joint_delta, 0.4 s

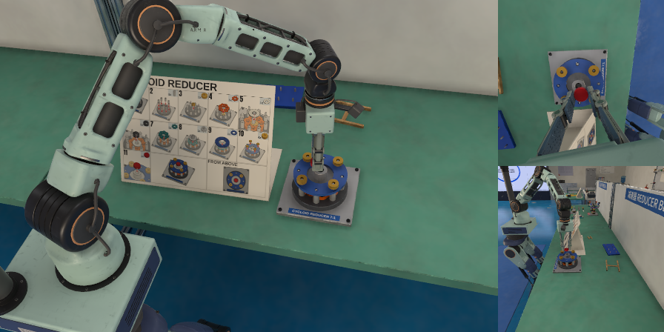R joints 19 46 -36 86 29 58 15, 438 -381 138, -1 0 -100, -98 -21 1, 30. Torso joints 373. Base. Camera -387 -499 1024, 64 23 -74, 25 -96 -8

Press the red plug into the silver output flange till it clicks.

R512517509484507494493492 B500500500
